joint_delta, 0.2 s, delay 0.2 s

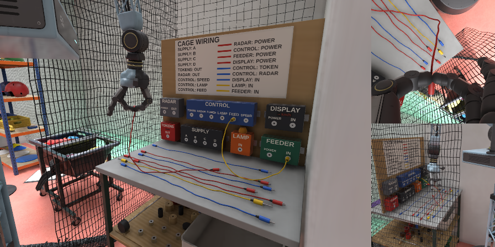R joints -58 41 -11 133 -95 -16 -24, 349 385 260, -5 17 -98, -98 17 8, 0, tips 0 -13 158, 30 95 176, 0 8 160, -30 95 176. Torso joints 793. Base. Camera 228 -479 390, 38 90 -22, 92 -39 0

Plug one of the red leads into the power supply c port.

R573594499417581492475500t500512492i500499500m500482487r500499500 T499 B500500500
